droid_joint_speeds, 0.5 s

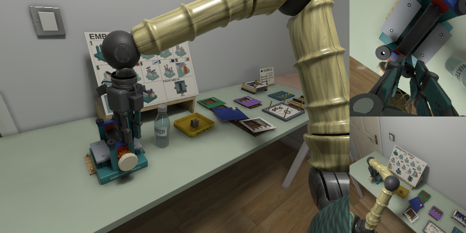R joints 159 26 29 108 -34 -68 53, 646 -173 150, 0 1 -100, -29 -96 -1, 21. Torso joints 397. Base. Camera 395 201 458, 25 -83 -49, -95 -31 5

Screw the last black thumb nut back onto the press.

[0.19, -0.48, -0.48, 0.00, 0.61, 0.23, 1.68, 0.89, 0.002, 0.000, 0.000, 0.000]
